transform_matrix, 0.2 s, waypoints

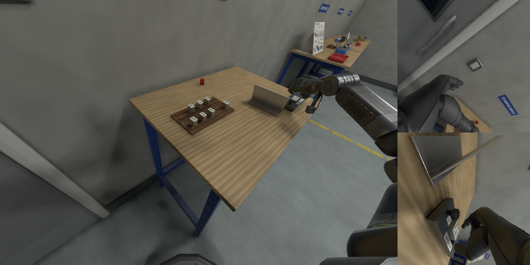R 568 -748 51, 27 -74 -62, 93 36 -1, 24, tips 15 19 124, 15 71 126, 6 44 66, -10 41 58, -22 41 53. L 416 146 349, 64 -76 -5, -73 -63 25, 96, tips 15 12 123, 21 -106 124, 4 -106 125, -13 -107 122, -28 -104 102. Base. Camera 203 -37 350, 62 -33 -71, -38 -92 10
right matrix: -0.229 0.934 0.274 0.568 0.575 0.357 -0.736 -0.748 -0.785 -0.011 -0.619 0.051; gripper: 0.024; thumb: 0.015 0.019 0.124; index: 0.015 0.071 0.126; middle: 0.006 0.044 0.066; ring: -0.010 0.041 0.058; little: -0.022 0.041 0.053
left matrix: 0.222 -0.733 0.643 0.416 0.121 -0.633 -0.765 0.146 0.968 0.248 -0.051 0.349; gripper: 0.096; thumb: 0.015 0.012 0.123; index: 0.021 -0.106 0.124; middle: 0.004 -0.106 0.125; ring: -0.013 -0.107 0.122; little: -0.028 -0.104 0.102
base: 0.000 0.000 0.000

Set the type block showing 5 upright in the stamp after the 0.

right matrix: -0.229 0.934 0.273 0.567 0.575 0.356 -0.736 -0.748 -0.785 -0.011 -0.619 0.089; gripper: 0.029; thumb: 0.015 0.017 0.124; index: 0.015 0.076 0.125; middle: 0.006 0.043 0.073; ring: -0.010 0.041 0.063; little: -0.021 0.040 0.057
left matrix: 0.222 -0.734 0.642 0.416 0.124 -0.632 -0.765 0.147 0.967 0.249 -0.050 0.349
